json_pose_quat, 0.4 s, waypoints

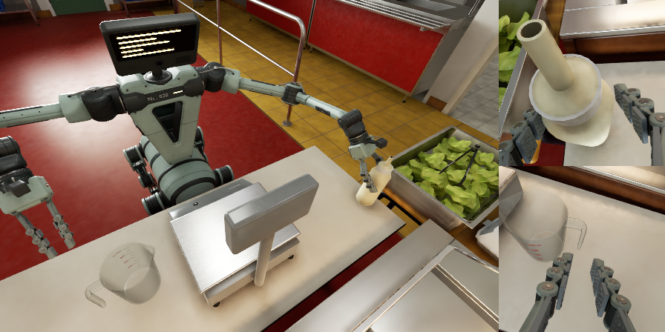R 520 -400 912, 69 11 -72, 13 -99 -3, 26. L 745 520 830, 71 15 -68, 21 -98 0, 82. Camera 960 -174 1460, -58 39 -72, 52 85 4
{"right": {"position": [0.520, -0.400, 0.912], "rotation": [0.038, -0.925, -0.054, -0.374], "gripper": 0.026}, "left": {"position": [0.745, 0.520, 0.830], "rotation": [0.043, -0.913, -0.094, -0.395], "gripper": 0.082}}

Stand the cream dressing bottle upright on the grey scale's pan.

{"right": {"position": [0.520, -0.400, 0.911], "rotation": [0.038, -0.925, -0.049, -0.374]}, "left": {"position": [0.745, 0.520, 0.831], "rotation": [0.042, -0.913, -0.091, -0.396], "gripper": 0.054}}
